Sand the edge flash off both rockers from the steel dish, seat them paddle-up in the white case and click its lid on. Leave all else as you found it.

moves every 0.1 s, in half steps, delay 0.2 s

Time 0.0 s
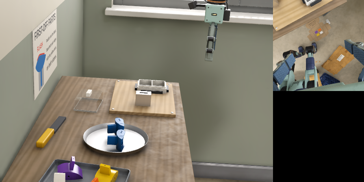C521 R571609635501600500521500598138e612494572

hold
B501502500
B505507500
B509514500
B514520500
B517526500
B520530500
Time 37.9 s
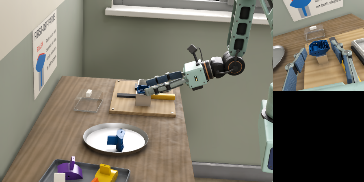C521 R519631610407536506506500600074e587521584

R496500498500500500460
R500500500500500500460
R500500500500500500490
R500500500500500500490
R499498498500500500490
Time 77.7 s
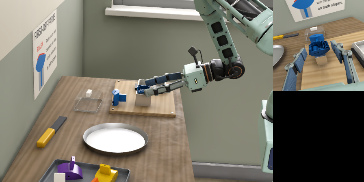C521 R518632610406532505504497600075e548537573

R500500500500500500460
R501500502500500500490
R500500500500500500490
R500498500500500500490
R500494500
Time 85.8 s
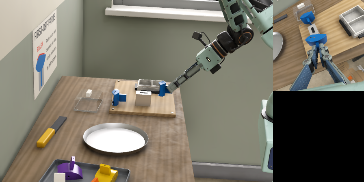C521 R537629609429570503523520595007e553516558

R492482518436570506500e506490492
R491488521437570507500e505494496
R491496521437572510500e503500500
R492500518437572510500e503502503
R492500518435572511500e501500504
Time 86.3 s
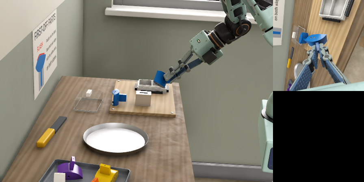C521 R535623614429570507567564539007e556512555

R491500521437572513500e501500504
R493500519437572513500e503502503
R493500519437570513500e503500503
R493502519437570515500e504500505
R492504518438570517500e502502506
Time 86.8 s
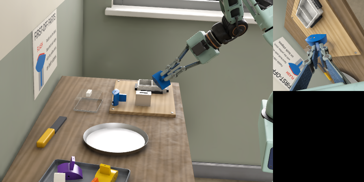C521 R533623620429569512556567451007e556512556

R493504517442566516500e503500503
R495502515450556512500e503500503
R495502512463542509500
R497502508476528505500
R500500503488514505500
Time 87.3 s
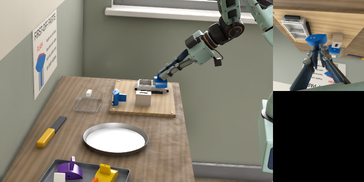C521 R531624624429568517506530405007e557512557

hold
hold
R499500498
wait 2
R494502508
R489502520
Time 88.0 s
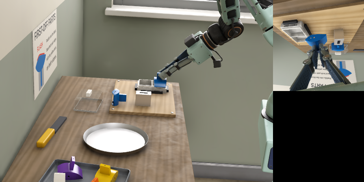C521 R531624625429568518496522403007e558512557

R479504537
R472504551
R468506560500500500500
R466506564
R468510557501500502500e484538527
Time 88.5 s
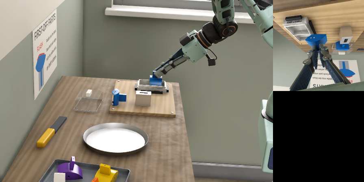C521 R526625632429568517497522402007e556516560

R474512544
R485514526
R493514514
R497512505
R500510500
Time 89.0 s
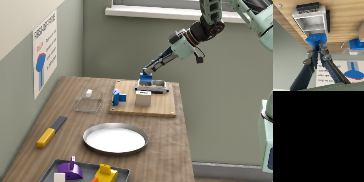C521 R519628645429568517497522402007e552525567

hold
hold
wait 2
R501500502
R503502503
R503508503
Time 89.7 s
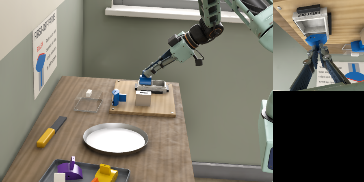C521 R519630646429568518497522403007e552526568

R501510502
R500512500
R499512498
R499512498
R500512500
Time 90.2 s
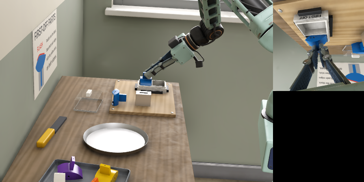C521 R519632647429568518497522403007e552527570

R500512500
R500512500
R500510500
R500508500
hold
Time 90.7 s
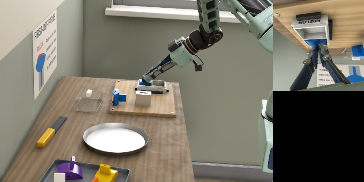C521 R519636646429568517497522402007e551529571

hold
R500500500
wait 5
R501500502498500501513
hold
R500500500500500500500
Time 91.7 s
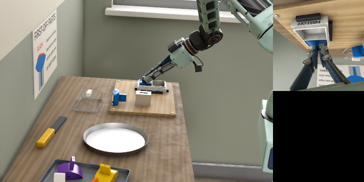C521 R519636646429568518497522403007e551529571

R499500498
R502494499
R504486499
R506472498503498500500
R506460495506494498500
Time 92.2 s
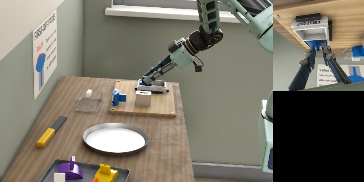C521 R519636646429568517497522402020e552529571

R502454487514482495530
R496454480529468493500
R492464473542454490500
R487474466553442485500
R483482465559436483500e488484468
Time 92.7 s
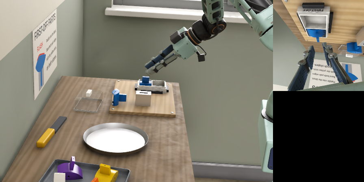C521 R520625644428568516511534407032e554522566

R483486462561434484500e487488469
R481492460562432486500e489490472
R483496462562432486500
R483500462560432487500
R483502462562432489500
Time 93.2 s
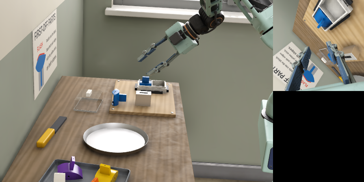C521 R516620634429569512560569459050e552517558

R484502463562432489500
R483502462563430490500e489496478
R483506462562430491500e486500481
R483512462560432493500e487502482
R483516462560432493500e486504483
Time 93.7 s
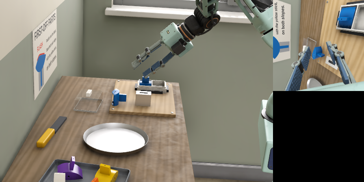C521 R511620623429570508565561545050e550515551

R483520462560432493500
R484522466556438494500
R489524472544450496500
R494524481531466496500
R495520488518480500500
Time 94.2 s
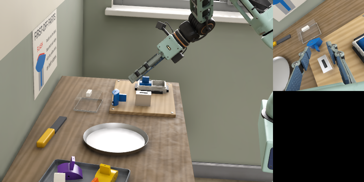C521 R507625613429571503520516597050e546516547

R498512494508490501500
hold
hold
R500500500
hold
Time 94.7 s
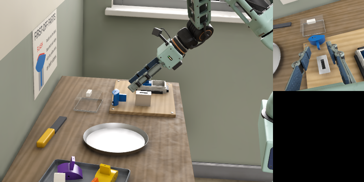C521 R506629610429571502502500600050e544518547

R497504500499500498478
R493512498
R487524498
R483532499498502501500
R480534499
R480534499
R483526499e483524502
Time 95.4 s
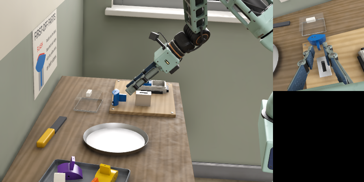C521 R503634610429571502503501600028e541521548

R492518499
R494508500500502500472
hold
hold
hold
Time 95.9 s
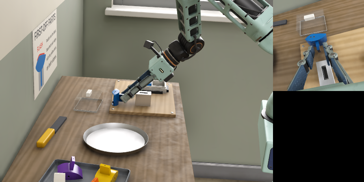C521 R499640609429571502504501600027e538526549

hold
hold
hold
hold
R500494500
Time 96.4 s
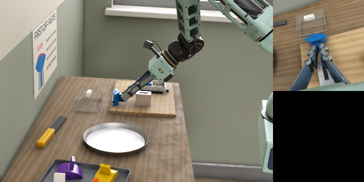C521 R499640609429571502504501600007e538526549

R500482500
R503466500497502500500
R504452502493508501500
R510446505481520503500
R516450510469534504500
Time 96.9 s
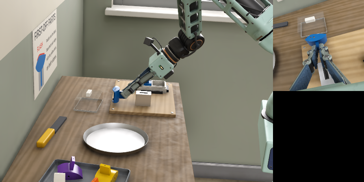C521 R499636609429571502505502600007e539523547

R525458513453550504500e526470496
R530468516443562505500
R533478516437570507500
R536482519433574508500
R534484518433572508500
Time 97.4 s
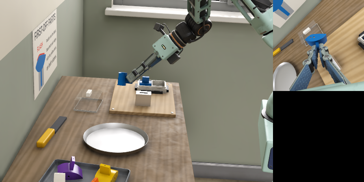C521 R505624612429570504540535585007e547514545

R536488517434572510500e517490507
R536492517434572510500
R534496518434572510500
R536498519434572512500
R534502518435572514500
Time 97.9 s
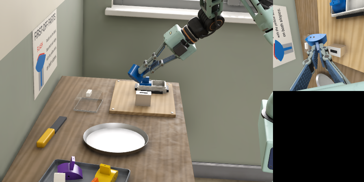C521 R514620617429570509570571508007e553510548

R534506518435572514500e509502516
R536512517434574515500e506506519
R534514515437570515500e507506520
R532514515444562515500e509506519
R525514513454550511500
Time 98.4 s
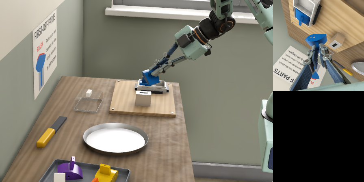C521 R524621622429569514538554425007e557510553

R516510510468534506500
R510504505481520503500
hold
R500500500
R500500500500500500500
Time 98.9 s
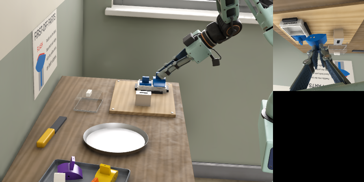C521 R530624625430569517498522403007e559511557

hold
R501500504
R501502513
R501504528501500502500
R501506547
R503508558
